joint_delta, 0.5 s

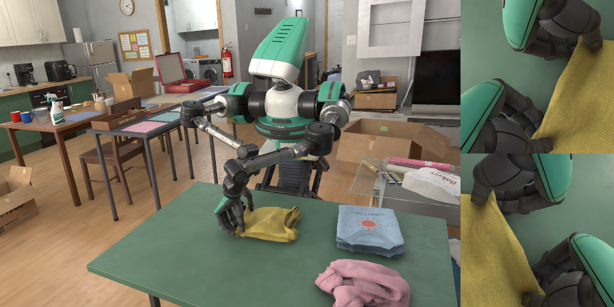R joints 108 20 -108 96 81 -82 126, 496 -6 19, -25 28 -93, 62 -69 -38, 6, tips 16 34 125, 21 56 126, 3 52 126, -12 47 122, -27 49 109. L joints 93 5 -84 44 93 -82 -70, 613 21 20, 10 36 -93, 28 88 37, 6, tips 17 -35 125, 22 -57 126, 4 -54 126, -13 -48 122, -28 -50 109. Torso joints 166. Base. Camera 1429 481 628, -81 -47 -34, -47 88 -9

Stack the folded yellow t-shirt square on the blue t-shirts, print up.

R509497507505506487499494t501522492i499488495m501494496r500500500l500500500 L506518507527501494509494t501478492i499511496m500506497r500500500l500499500 B500500500
